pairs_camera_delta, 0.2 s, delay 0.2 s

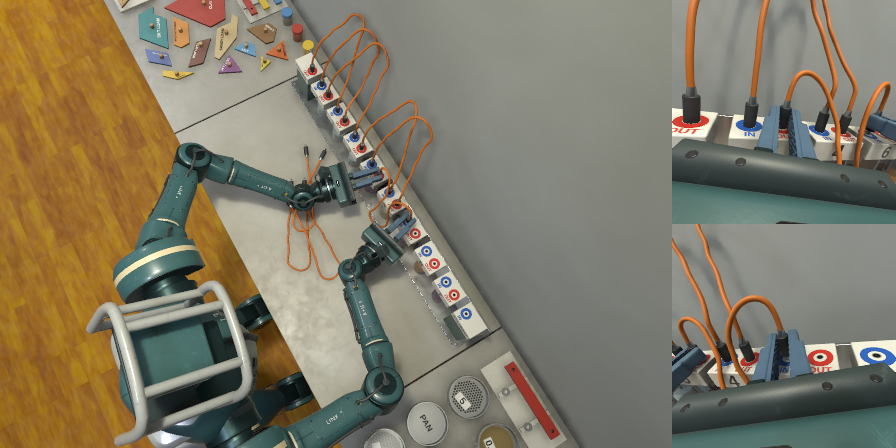R 189 -11 1337, 72 -66 24, 70 70 -18, 13. L 109 -133 1381, 96 -29 -3, 27 92 -27, 13. Base. Camera 1429, 4 -29 -96

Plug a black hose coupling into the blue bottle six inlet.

R: position x=+0 y=+1 z=+4 rotation rx=-0.4 ry=-0.4 rz=+0.1 grip=-12 | L: position x=+0 y=+5 z=+20 rotation rx=-1.0 ry=-1.4 rz=+0.5 grip=-13 | base forward=+0 left=+0 turn_left=+0.0
